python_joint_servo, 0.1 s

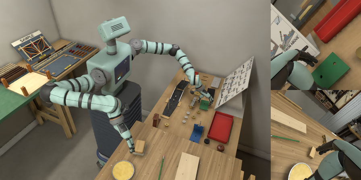R joints 60 119 -54 123 -120 71 -136, 397 -466 289, 0 0 -100, 87 -50 0, 81, tips 13 -10 103, 18 89 104, 3 90 105. L joints 69 52 -83 78 61 -54 83, 613 259 28, 1 0 -100, -99 -12 -1, 68, tips 13 1 104, 20 -80 105, 5 -80 105. Torso joints 300. Base. Camera 742 -937 1081, -40 66 -63, 87 48 -5
right.servo_j([1.039, 2.083, -0.949, 2.148, -2.098, 1.243, -2.372])
right.gripper.move(0.081)
right.move_thumb(0.013, -0.010, 0.103)
right.move_index(0.018, 0.089, 0.104)
right.move_middle(0.003, 0.090, 0.105)
left.servo_j([1.206, 0.915, -1.451, 1.354, 1.071, -0.939, 1.453])
left.gripper.move(0.068)
left.move_thumb(0.013, 0.001, 0.104)
left.move_index(0.020, -0.080, 0.105)
left.move_middle(0.005, -0.080, 0.105)
torso.move(0.300)
base.move(0.000, 0.000, 0.000)

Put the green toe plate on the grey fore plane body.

left.servo_j([1.189, 0.900, -1.450, 1.334, 1.048, -0.922, 1.455])
left.move_thumb(0.013, 0.002, 0.104)
